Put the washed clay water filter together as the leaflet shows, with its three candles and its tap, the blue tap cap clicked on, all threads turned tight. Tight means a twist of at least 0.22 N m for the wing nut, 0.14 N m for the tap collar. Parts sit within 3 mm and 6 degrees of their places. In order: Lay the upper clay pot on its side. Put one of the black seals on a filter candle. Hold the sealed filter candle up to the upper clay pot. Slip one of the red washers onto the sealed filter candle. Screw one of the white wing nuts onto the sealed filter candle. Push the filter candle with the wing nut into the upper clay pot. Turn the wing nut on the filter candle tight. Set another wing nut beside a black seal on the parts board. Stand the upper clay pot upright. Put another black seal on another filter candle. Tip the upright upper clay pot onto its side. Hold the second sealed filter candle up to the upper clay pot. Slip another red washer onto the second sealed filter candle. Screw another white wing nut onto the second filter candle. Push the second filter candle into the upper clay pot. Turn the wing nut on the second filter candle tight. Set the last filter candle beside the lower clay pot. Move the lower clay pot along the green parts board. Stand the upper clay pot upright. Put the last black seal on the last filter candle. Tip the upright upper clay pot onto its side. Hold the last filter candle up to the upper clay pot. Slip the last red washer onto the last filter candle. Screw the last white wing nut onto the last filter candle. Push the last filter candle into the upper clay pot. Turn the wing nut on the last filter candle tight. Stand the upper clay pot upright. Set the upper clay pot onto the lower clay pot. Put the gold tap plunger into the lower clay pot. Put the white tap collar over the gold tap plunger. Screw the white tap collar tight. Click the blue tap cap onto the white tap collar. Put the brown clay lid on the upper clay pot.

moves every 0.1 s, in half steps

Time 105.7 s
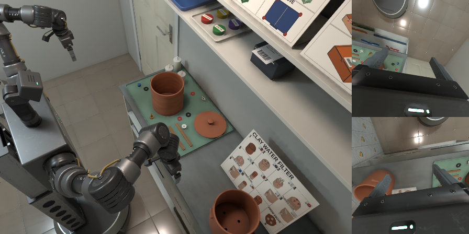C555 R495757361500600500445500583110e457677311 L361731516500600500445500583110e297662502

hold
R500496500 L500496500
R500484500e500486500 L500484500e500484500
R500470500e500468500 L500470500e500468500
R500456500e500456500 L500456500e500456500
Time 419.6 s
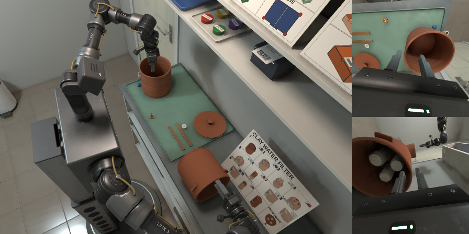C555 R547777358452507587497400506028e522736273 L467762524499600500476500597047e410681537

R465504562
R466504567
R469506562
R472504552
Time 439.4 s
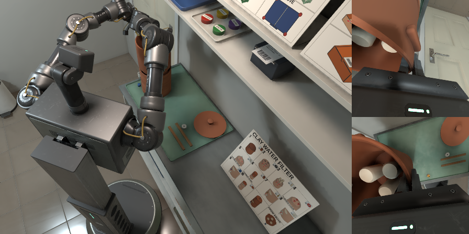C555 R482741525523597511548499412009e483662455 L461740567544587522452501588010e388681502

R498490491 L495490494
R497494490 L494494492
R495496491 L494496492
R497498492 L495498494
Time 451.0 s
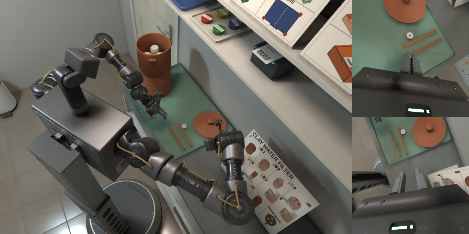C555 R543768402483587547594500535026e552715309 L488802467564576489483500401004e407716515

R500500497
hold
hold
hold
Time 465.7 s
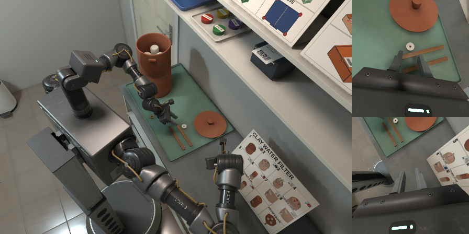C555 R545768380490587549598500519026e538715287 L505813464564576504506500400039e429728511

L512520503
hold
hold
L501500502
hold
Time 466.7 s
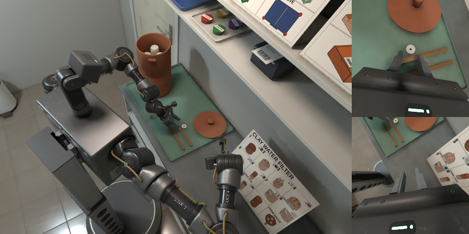C555 R545768380491587549598500519026e538715287 L508817464564576504506500400039e431734508

L538544501
L531536501
L523526500500500500500
L510514500
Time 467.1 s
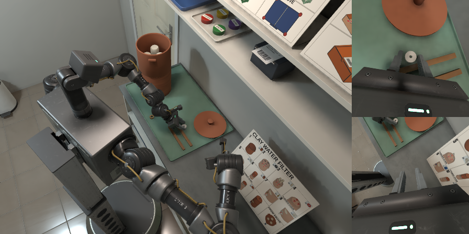C555 R545768380490587549598500519026e538715287 L516826465564577504506500400039e434739503

hold
hold
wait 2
L501500502500500500486
hold
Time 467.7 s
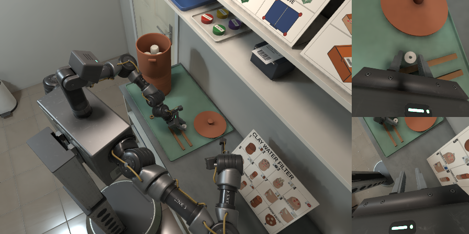C555 R545768380490587549598500519026e538715287 L516827465564577504506500400039e434740503

L500500500
hold
L498494501
L498470501500500500494
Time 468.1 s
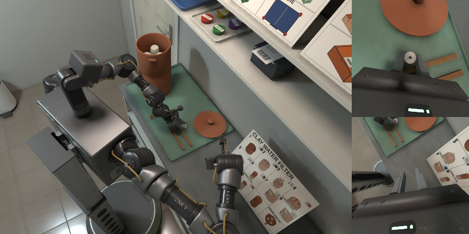C555 R545768380490587549598500519026e538715287 L516827465564577504506500400029e434739503

L495438504498498501500e501452517
L475412514495496504500e487430535
L454396525492494503500e468420550
L434398536489494506500e450418559
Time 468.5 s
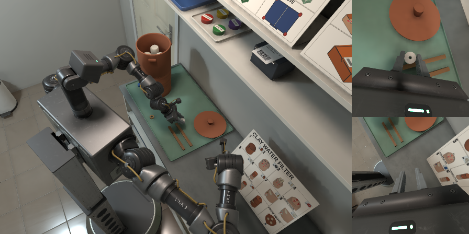C555 R545768380490587549598500519026e538715287 L512811467563577503509497400029e431728509

L423402541488492507500
L414410546488492507500
L410418547488492507500
L405428550488494507500
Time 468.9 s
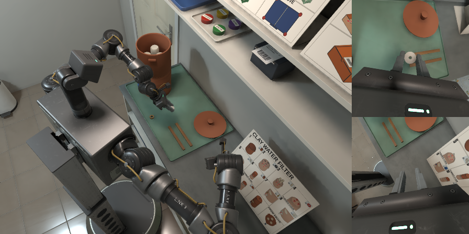C555 R545768380490587549598500519026e538715286 L496793475560580500514489402029e417713521

L400434554490494507500e394432546
L395444560492494506500
L393452565494494505500
L394464572495494504500
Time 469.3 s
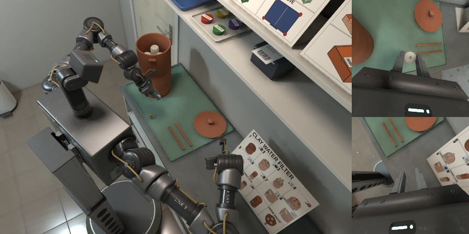C555 R545768380490587549598500519026e538715286 L475781487558582498519484403029e393702529

L396476578
L399490585e346502510
L402498593501498502500
L412508598504498499500
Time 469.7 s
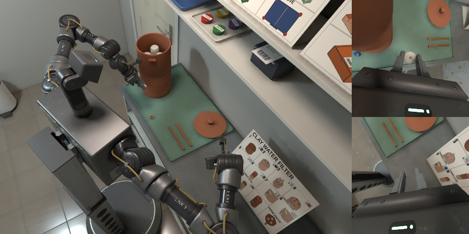C555 R545768380490587549598500519026e538715286 L455777503557582499521484403029e362702531

L418516601506500498500
L426524605508502497500
L433530607509502495500e406524474
L440536612510502497500e429520476
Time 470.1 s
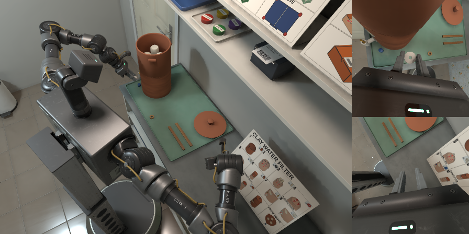C555 R545768380490587549598500519026e538715286 L439782524559581502520488403029e339708527

L444538614512502496500e444520480
L452542615511502494500e462520486
L459546615511504494500
L471552616512504496500
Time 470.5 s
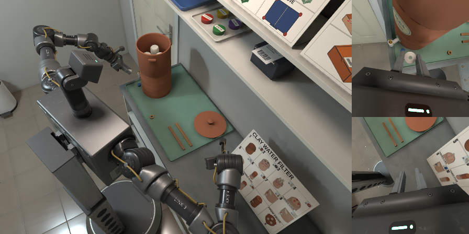C555 R545768380491587549598500519026e538715286 L429790547562579506517495402029e331712524

L485556608512502496500
L506550574
L522540536503500498500
L525526509
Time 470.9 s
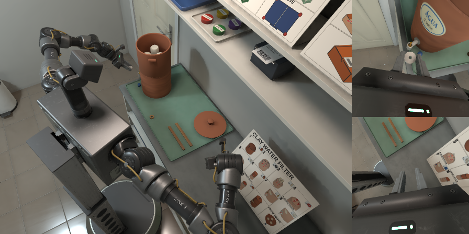C555 R545768380491587549598500519026e538715287 L428800563563577509515499401029e338716526

L518514501
hold
L503502500
hold
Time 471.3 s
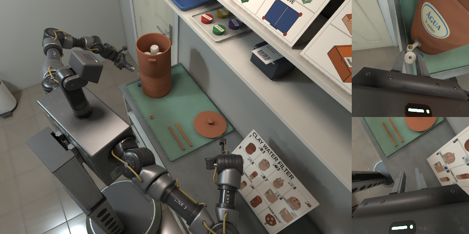C555 R545768380490587549598500519026e538715287 L431802563563577510516500401029e340717527

hold
hold
L532502503
L562508508
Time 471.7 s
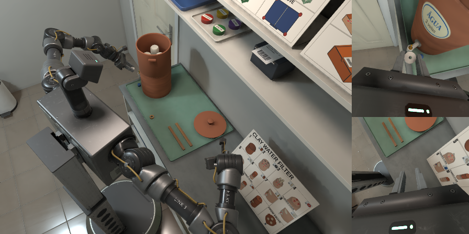C555 R545768380491587549598500519026e538715287 L432803563564577510516499401029e342718527

L560520509
L536530508
L512522503
L500508500502500499500
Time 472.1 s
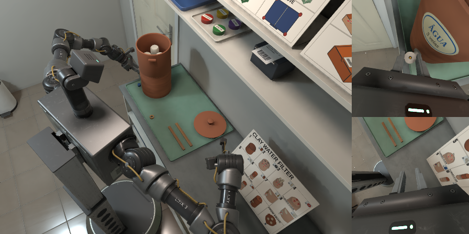C555 R545768380490587549598500519026e538715287 L441807565563577509515499401029e351721530

hold
hold
hold
hold
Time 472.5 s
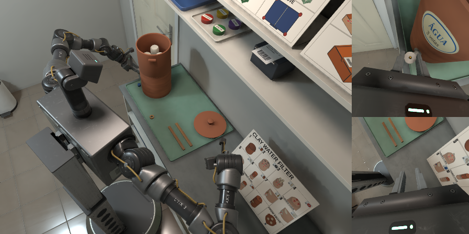C555 R545768380491587549598500519026e538715287 L441807565564577510515500401029e350721530

L502504499
L500504500
L500504500
L500504500
